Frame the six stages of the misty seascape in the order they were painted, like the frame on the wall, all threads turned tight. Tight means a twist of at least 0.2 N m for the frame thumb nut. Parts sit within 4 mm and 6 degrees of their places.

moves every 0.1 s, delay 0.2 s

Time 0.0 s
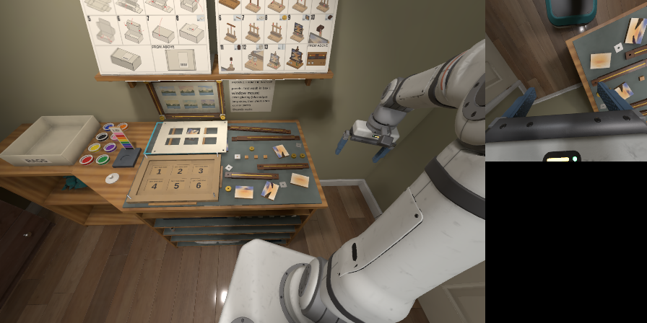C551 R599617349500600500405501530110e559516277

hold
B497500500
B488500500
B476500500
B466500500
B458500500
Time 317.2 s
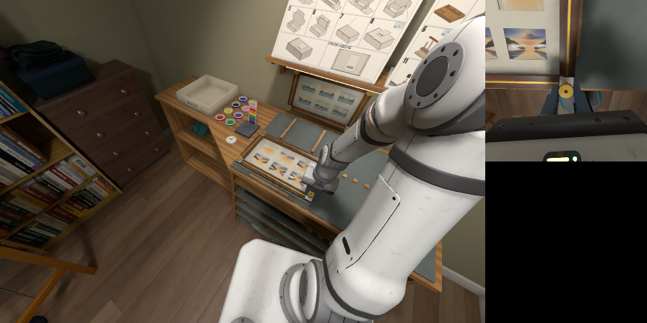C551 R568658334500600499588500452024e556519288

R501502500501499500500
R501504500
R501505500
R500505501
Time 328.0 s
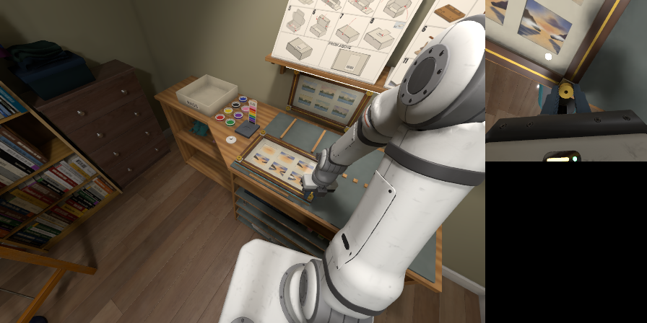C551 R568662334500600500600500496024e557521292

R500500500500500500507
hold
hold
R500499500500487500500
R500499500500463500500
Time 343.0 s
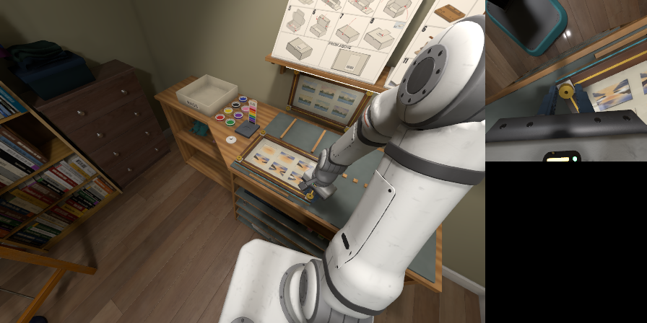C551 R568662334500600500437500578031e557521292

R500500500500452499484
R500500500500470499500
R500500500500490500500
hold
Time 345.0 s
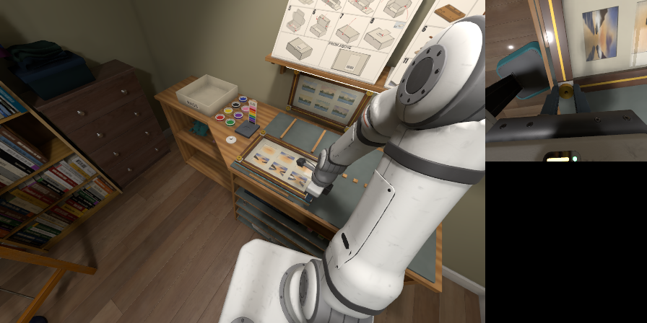C551 R568662334500600500567500574024e557521292

R500499499500516500500
R500499500500510500500
hold
hold
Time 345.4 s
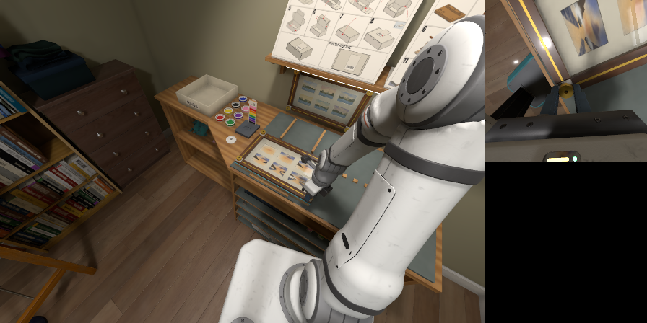C551 R569662333500600500583500555025e557521292

R499500500500506500500
R499500500500511500500
R500500500500508500500
hold
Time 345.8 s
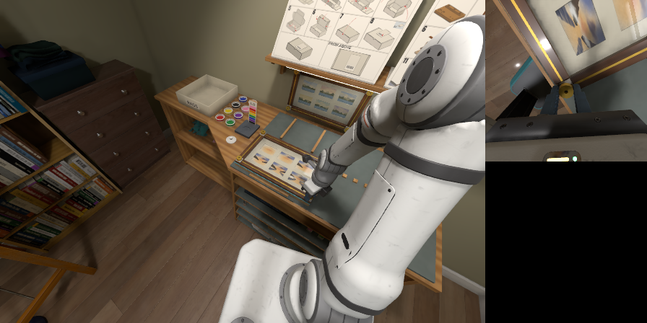C551 R568662334500600500587500550025e557521292

hold
R500500499500500500510
hold
hold
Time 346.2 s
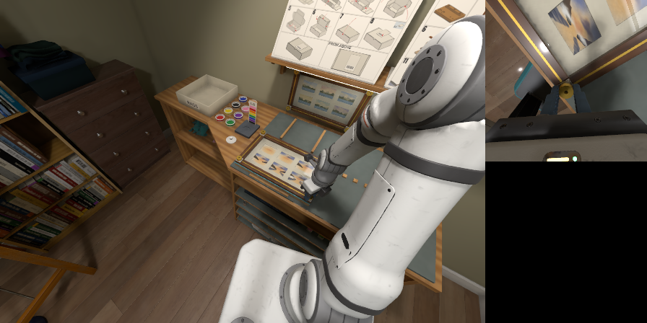C551 R568662334500600500590500544025e557521292

R500499500
R500498501
R500492500
R502485499500499500540
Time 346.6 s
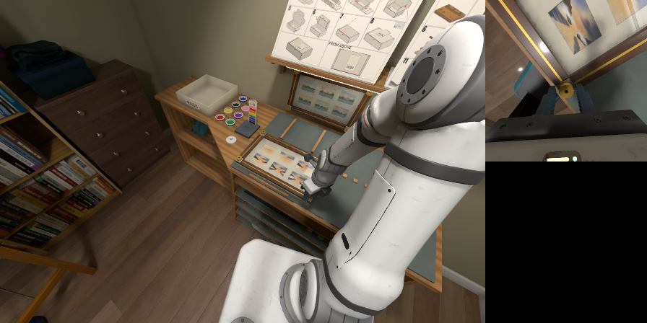C551 R568662333500600500590500544035e557521292

R509474495500494500540
R518467489500488500536
R527468483500477500500
R534472480500468500500
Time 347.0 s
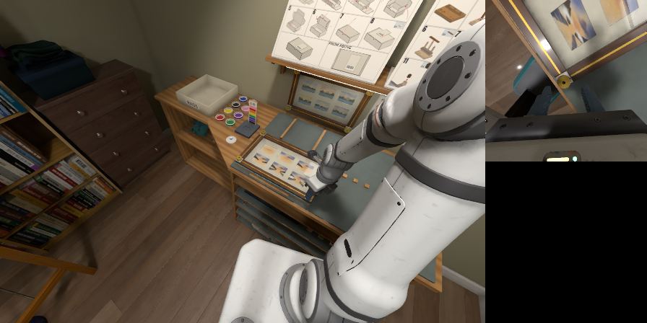C551 R571654332500600500587500549057e556518285

R537475479499465500500
R537476478499464500500
R536478479500468499500
R532482481500474499500
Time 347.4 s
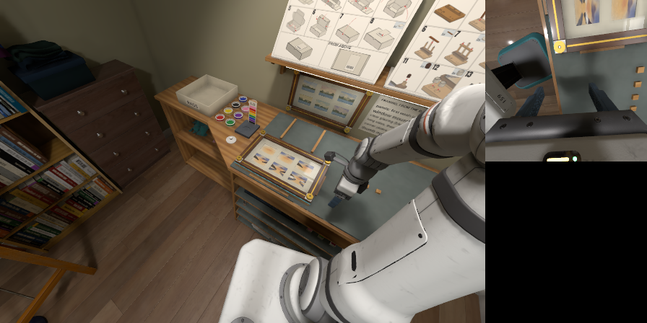C551 R586641323500600500555500583079e555514270

R521495488499484499500
R510508495
R503509499
R501503499500500500500
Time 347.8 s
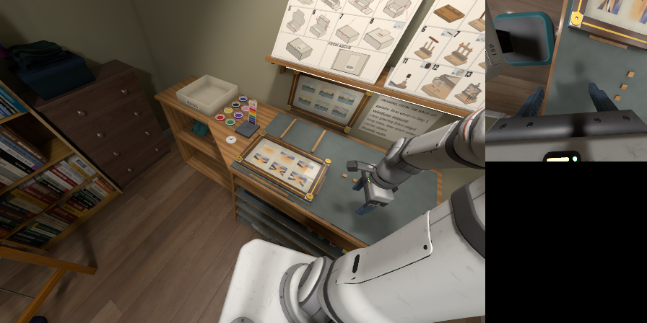C551 R597636316500600500526500597079e555513264

hold
R500500500
hold
hold
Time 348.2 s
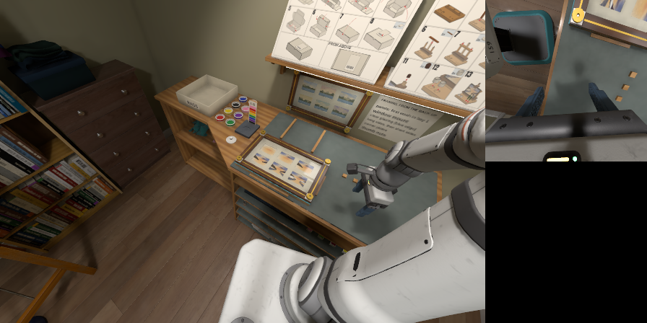C551 R597638316500600500526500597079e556514265

hold
hold
hold
hold
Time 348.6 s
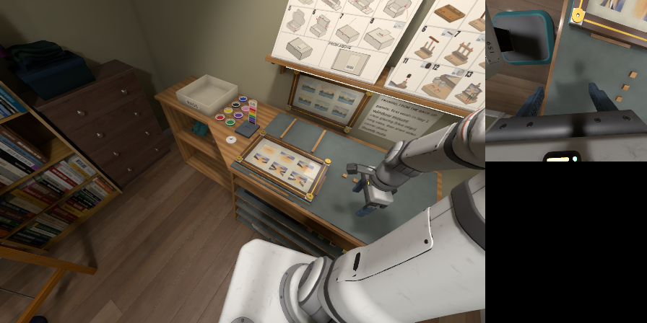C551 R597638316500600500526500597079e556514265

hold
hold
hold
hold
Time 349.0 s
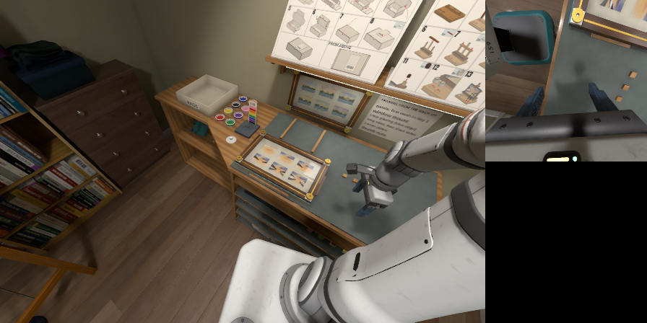C551 R597638316500600500526500597079e556514265

done
